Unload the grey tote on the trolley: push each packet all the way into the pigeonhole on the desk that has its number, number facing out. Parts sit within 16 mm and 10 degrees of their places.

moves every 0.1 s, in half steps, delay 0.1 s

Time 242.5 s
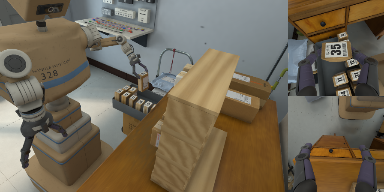C534 R430624343500600500549500587126t500426646i500574647e384546318 L513648530557564449427510432067t500544646i500460646e421610566

L510468444499534479500
L509468440499534479500
L504472437497534480500
L500474432497536478500
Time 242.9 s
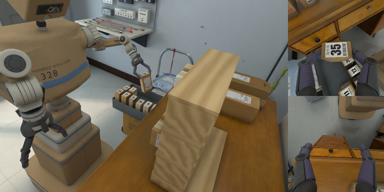C534 R430624343500600500549500587126t500426646i500574647e384546318 L516642518552556435415521451067t500544646i500460646e427610567

L497474429497536478500
L492474427497534478500
L484476423494534477500
L479478420494532477500
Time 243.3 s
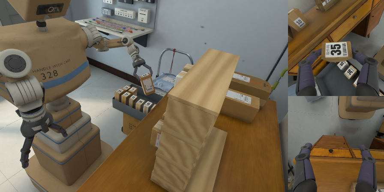C534 R430624343500600500549500587126t500426646i500574647e384546318 L515638504543549424410533470067t500544646i500460646e432611566

L476478415492532475500
L471478415492532475500
L464478413492532475500
L459478410489530474500
